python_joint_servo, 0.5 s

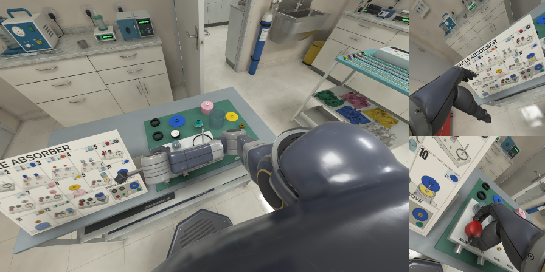R joints 14 47 -85 112 11 -108 85, 392 1 91, 0 0 -100, 99 -14 0, 38, tips 15 19 124, 24 73 125, 6 73 125, -11 43 56, -22 42 51. L joints -91 -67 146 124 83 -114 16, 320 372 309, 0 0 -100, -100 0 0, 96, tips 15 12 123, 21 -106 124, 4 -106 125, -13 -107 122, -28 -104 102. Torso joints 557. Base. Head -30 54. Camera 96 -33 629, 51 -30 -81, -50 -86 0
right.servo_j([0.247, 0.824, -1.484, 1.954, 0.199, -1.893, 1.477])
right.gripper.move(0.038)
right.move_thumb(0.015, 0.019, 0.124)
right.move_index(0.024, 0.073, 0.125)
right.move_middle(0.006, 0.073, 0.125)
right.move_ring(-0.011, 0.043, 0.056)
right.move_little(-0.022, 0.042, 0.051)
left.servo_j([-1.584, -1.165, 2.545, 2.168, 1.444, -1.985, 0.282])
left.gripper.move(0.096)
left.move_thumb(0.015, 0.012, 0.123)
left.move_index(0.021, -0.106, 0.124)
left.move_middle(0.004, -0.106, 0.125)
left.move_ring(-0.013, -0.107, 0.122)
left.move_little(-0.028, -0.104, 0.102)
torso.move(0.557)
base.move(0.000, 0.000, 0.000)
head.move(-0.528, 0.941)

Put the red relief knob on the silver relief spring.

right.servo_j([0.674, 1.060, -1.669, 1.994, 0.797, -1.110, 0.449])
right.gripper.move(0.043)
right.move_thumb(0.014, 0.018, 0.124)
right.move_index(0.024, 0.075, 0.125)
right.move_middle(0.006, 0.075, 0.125)
right.move_ring(-0.010, 0.040, 0.059)
right.move_little(-0.022, 0.042, 0.054)
left.servo_j([-1.583, -1.163, 2.544, 2.167, 1.443, -1.984, 0.279])
